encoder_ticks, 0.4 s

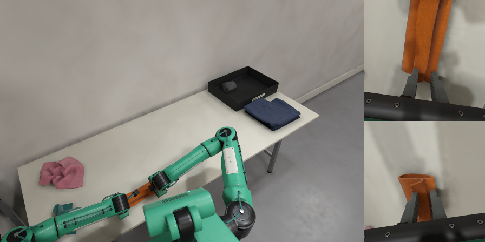R joints 95 38 -107 125 -125 77 5, 537 -121 889, 48 0 -88, -88 1 -48, 22. L joints 94 32 -106 123 55 -79 8, 537 84 888, 49 0 -87, -87 0 -49, 23. Torso joints 579. Base. Camera -223 166 2039, 64 -40 -65, -55 -83 -3
3131,2476,828,3473,628,2921,2106,22,3119,2408,842,3449,2672,1149,2140,23,579,0,0,2048

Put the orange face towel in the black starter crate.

3134,2477,849,3468,739,2928,2070,25,3119,2413,865,3443,2783,1148,2103,23,579,0,0,2048
